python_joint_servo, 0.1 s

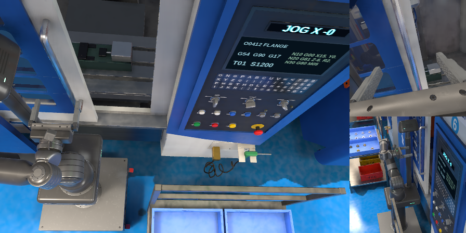R joints -4 -62 -17 139 76 97 102, 77 128 1350, 0 100 1, 100 0 0, 110. Camera 352 -250 2181, 11 39 -91, 99 0 12
arm.servo_j([-0.077, -1.085, -0.296, 2.424, 1.335, 1.691, 1.780])
arm.gripper.move(0.110)

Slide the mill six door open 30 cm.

finish()
